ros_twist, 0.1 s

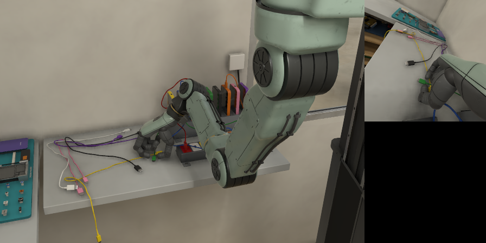R 356 -504 847, 2 13 -99, 99 -17 0, 9, tips 22 36 129, 24 77 130, 8 52 90, -14 48 80. Camera 285 672 1612, -2 -88 -47, -100 2 -1

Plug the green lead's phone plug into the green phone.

twist: {linear: {x: -0.004, y: -0.029, z: -0.003}, angular: {x: 0.00, y: 0.00, z: 0.00}}
gripper: {position: 0.010}
thumb: {thumb_x: 0.000, thumb_y: 0.000, thumb_z: 0.000}
index: {index_x: 0.000, index_y: 0.000, index_z: 0.000}
middle: {middle_x: 0.000, middle_y: 0.000, middle_z: 0.000}
ring: {ring_x: 0.000, ring_y: 0.000, ring_z: 0.000}
